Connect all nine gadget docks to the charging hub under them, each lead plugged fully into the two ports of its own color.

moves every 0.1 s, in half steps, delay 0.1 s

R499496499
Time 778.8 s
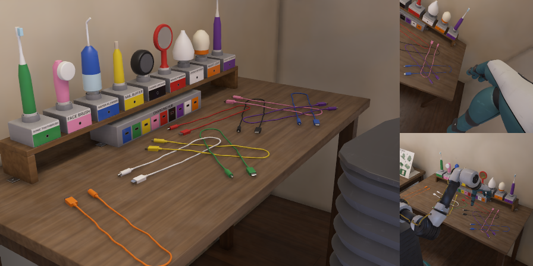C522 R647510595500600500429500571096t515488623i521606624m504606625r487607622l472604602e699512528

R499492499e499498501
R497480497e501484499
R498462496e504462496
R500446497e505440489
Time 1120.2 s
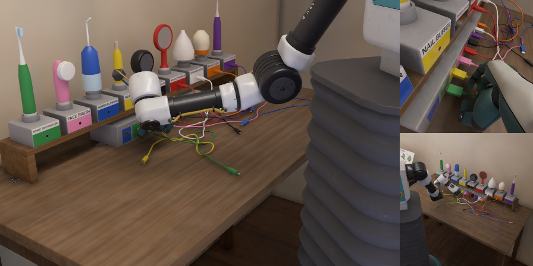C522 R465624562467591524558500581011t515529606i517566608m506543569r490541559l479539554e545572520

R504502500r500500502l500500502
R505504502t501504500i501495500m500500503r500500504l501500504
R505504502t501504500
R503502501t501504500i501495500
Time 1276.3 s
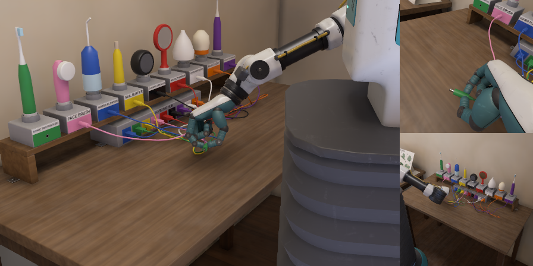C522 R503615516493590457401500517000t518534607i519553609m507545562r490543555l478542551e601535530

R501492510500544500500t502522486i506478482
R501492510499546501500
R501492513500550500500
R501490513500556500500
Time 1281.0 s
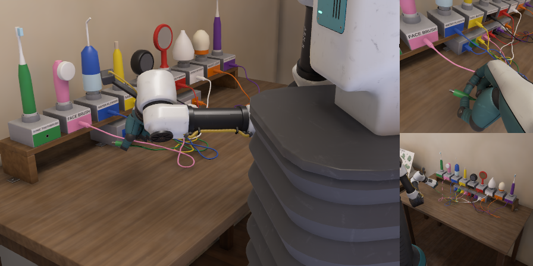C522 R458608505455589506514500599001t518533607i519553609m507545562r490544556l477542551e556578482

R430488485499538494500t501512493i503486490l501500500
R423488484499542494500t501511494i503487491
R420488483497544495500
R422486487497544495500
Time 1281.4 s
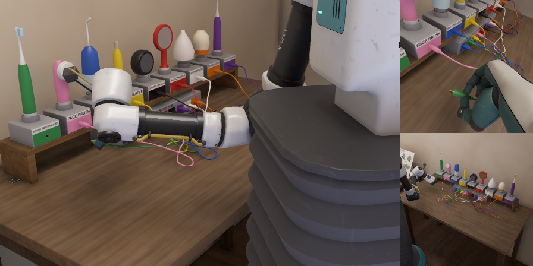C522 R443606503463591518543500590001t518533607i519553609m507545562r490544556l478542551e528579467

R429488492498536496500
R435492499498526496500
R447500506
R459502511500504500500t501513492i503485489
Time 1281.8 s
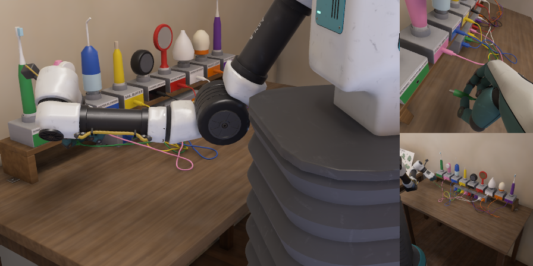C522 R430605503469592523559500581001t518533607i519553609m507545562r490544556l478542551e511573462

R478500509i503485490
Rt501512493i503486490
Rt501511494i502487491
hold
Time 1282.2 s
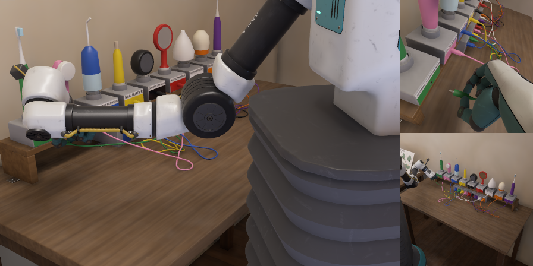C522 R426606504469592524560500580001t518533607i519553610m507545562r490544556l478542551e505569462

hold
R491496504497502499500
R481496512496504497500
R475494517496504497500
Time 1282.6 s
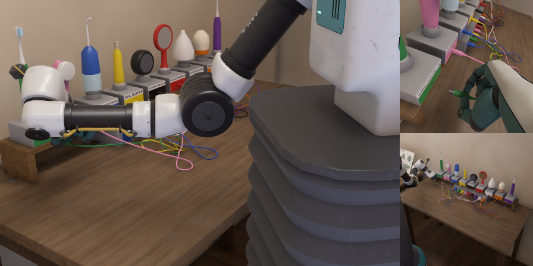C522 R425606505469592523560500580001t517533608i520553610m507545562r490544556l478542551e504569462

R478494518496504496500
R478494515
R481494512498502496500
R488494508499502498500
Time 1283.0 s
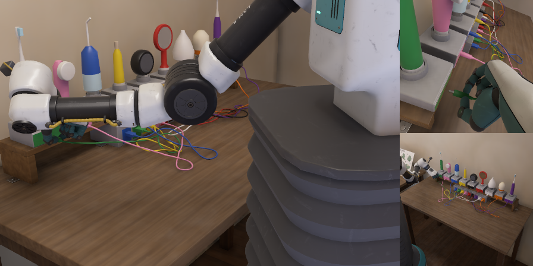C522 R420606509472594521562501578001t517533608i520553610m507545562r490544556l478542551e497563463

R494494505
R497496504
R496496502t502512493i502486490
R496496502t503515491i503484488
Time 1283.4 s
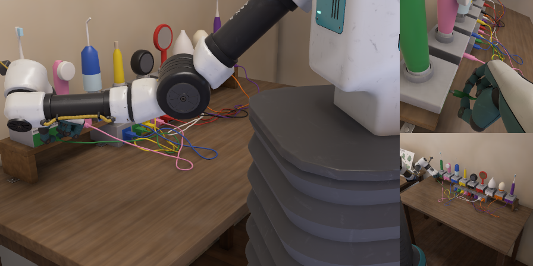C522 R419606510474594521563500578001t517533607i520553610m507545562r490544556l478542551e494560463

Rt503517490i503482487
Rt504519488i504480485
Rt504520487i505479483
Rt505522485i506477481
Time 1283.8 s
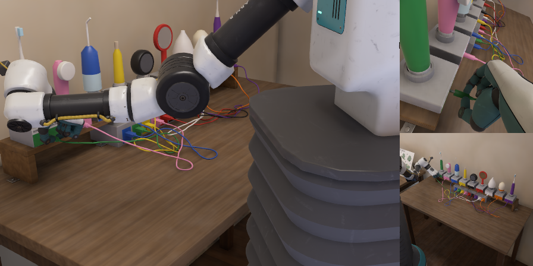C522 R418606510474594521563500578000t517534607i519553610m507545562r490544556l478542551e494560463

R502494499
R509494496
R515494490
R518496487
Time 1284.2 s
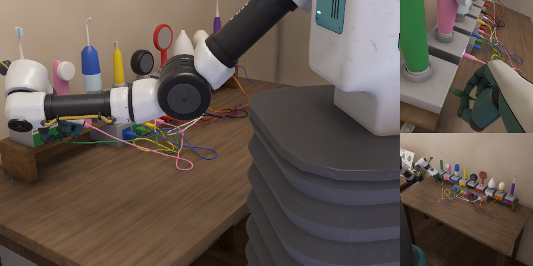C522 R419606509473594521563501578000t518534607i519553609m507545562r490544556l478542551e495561463

R516496488t502518489i505481485
Rt501514492i503484489m500500499r500500499l500501499
R504496496t501511494i503487491
hold
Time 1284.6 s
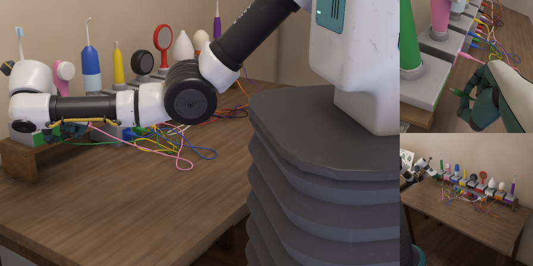C522 R421606508473594521563501578000t518534607i519553610m507545562r490544555l478542550e497563463

Rl501499500
hold
hold
hold
R499496503499496498500
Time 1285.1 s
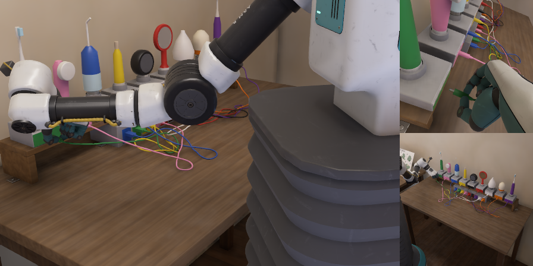C522 R421606508473594521563501578000t518533607i519553610m507545562r490544555l478542550e497563463

R494496505497492495500
R493494508497492495500
R492494506496494497500
R494496505
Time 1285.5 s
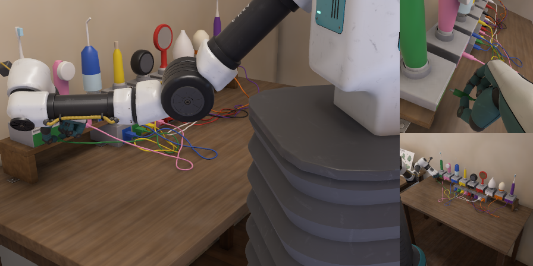C522 R420606509475595518559500581000t518533607i519553610m507545562r490544555l478542550e496561464

R496496504
R496496502
R496494502
Rt501512493i503486490m500500501r500500501
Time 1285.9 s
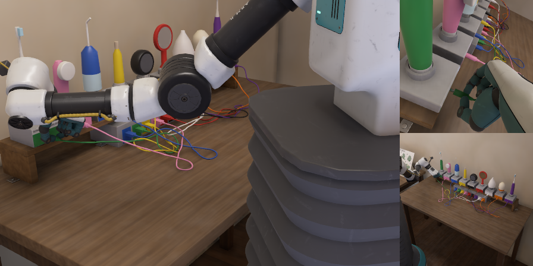C522 R419606510475595517559501581000t518534607i519553610m507545562r490544555l478542550e495561464

Rt502514491i504484488
Rt502516490i504482486
Rt502518489i504480485
Rt502520487i505479483
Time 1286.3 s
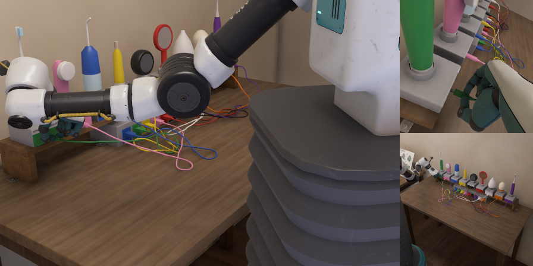C522 R419606510475595517559501581000t518534607i519553610m507545562r490544556l478542550e494560464

R496496502t504528480i507473475l500500501
R493494504t504529478i507472472
R491492504
R487492506i508472472
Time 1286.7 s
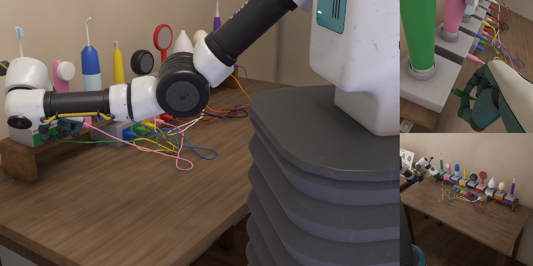C522 R418606510476595517559501581000t517534607i519553610m507545562r490544556l478542551e494560464

R486492507
R486492507
R486492507
hold
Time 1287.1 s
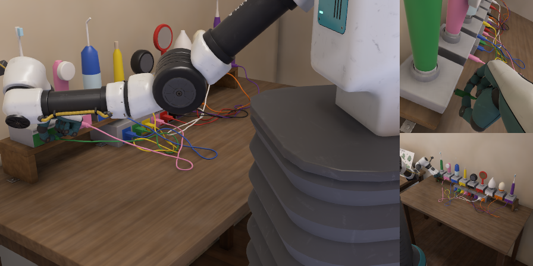C522 R417606511476596517559500581000t516536606i518555610m507545562r490544556l478542551e492558464

hold
hold
R485492505
R482492504
R482492504
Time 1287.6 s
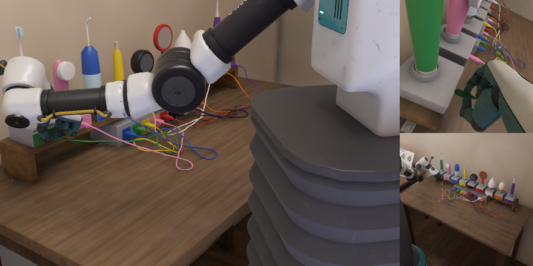C522 R417606511476596517559500581000t515536606i518555610m507545562r490544556l478542551e491557464

R484492503
hold
hold
R490492503
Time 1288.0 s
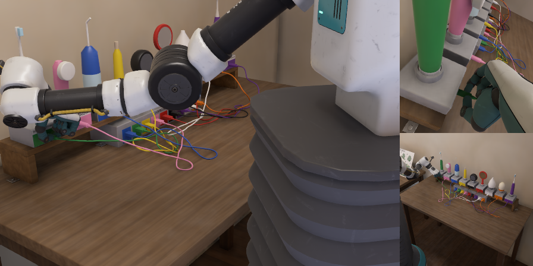C522 R416606511476596517559500581000t514536606i518555610m507545562r490544556l478542551e490556464

R492496502
R494496501
R492498502
R490496503500500500500
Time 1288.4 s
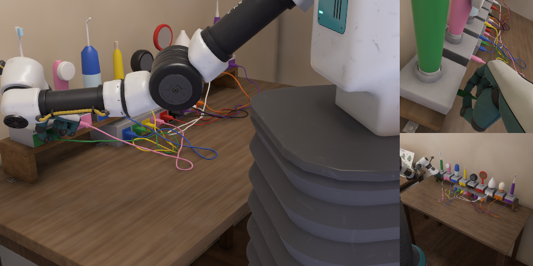C522 R416606511475595517559500581000t515536606i518555609m507545562r490544556l478542551e491557464

R487496504
hold
hold
hold
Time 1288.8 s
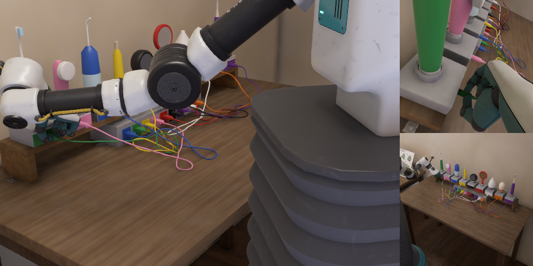C522 R416606511476595517559500581000t515537606i518555609m507545562r490544556l478542551e490556464

R491496504t504515491i504482488
R495496503t501500500i500499500
R497496499t500498500i500502500
R501496497500500500500t500496500i499504500
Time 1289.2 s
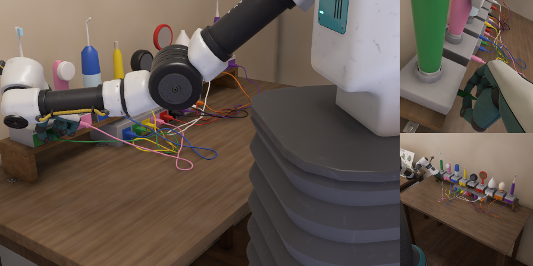C522 R416606512475595518559501581001t514535606i518556610m507545562r490544556l478542551e491557464

R504498496t501492501i499509499m500499503r500499502l500500501
R509492491t502491502i499509498m500499506r500498506l500500503
R516476488t503497500i500506498r500498504l500499503
R523460484t502502499i500501499m500500506r500497504l501498505
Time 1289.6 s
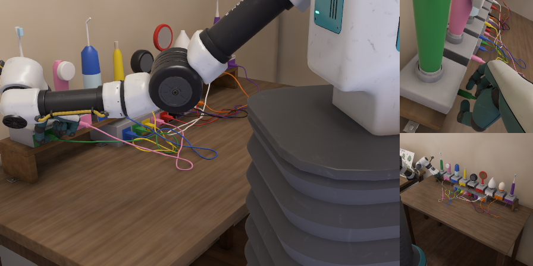C522 R416605511476595517559500581013t516527607i517565608m507544567r490542561l478541554e492558464

R539444479500498500500i500498500m500500506r500499504l501499503
R554438473501494502500t500495500i499506500r500499505l500500503
R570450474504484503500t499490501i499510500m499500503l500500502
R579470479504476504500t499490501
